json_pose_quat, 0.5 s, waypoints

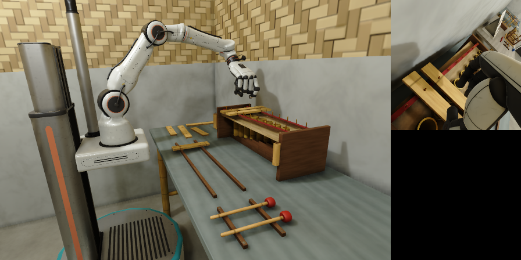R 723 16 244, 0 2 -100, 24 -97 -2, 29, tips 23 31 155, 23 102 157, 9 62 105, -14 57 94, -30 56 84. Base. Camera 111 -1031 434, 28 91 -29, 95 -31 -4
{"arm": {"position": [0.723, 0.016, 0.244], "rotation": [0.012, -0.993, -0.120, 0.000], "gripper": 0.029, "thumb": [0.023, 0.031, 0.155], "index": [0.023, 0.102, 0.157], "middle": [0.009, 0.062, 0.105], "ring": [-0.014, 0.057, 0.094], "little": [-0.030, 0.056, 0.084]}, "base": [0.000, 0.000, 0.000]}

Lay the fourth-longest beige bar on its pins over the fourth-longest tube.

{"arm": {"position": [0.738, 0.113, 0.224], "rotation": [0.012, -0.919, -0.395, -0.004], "thumb": [0.023, 0.032, 0.155], "middle": [0.008, 0.061, 0.105], "ring": [-0.014, 0.057, 0.093]}}
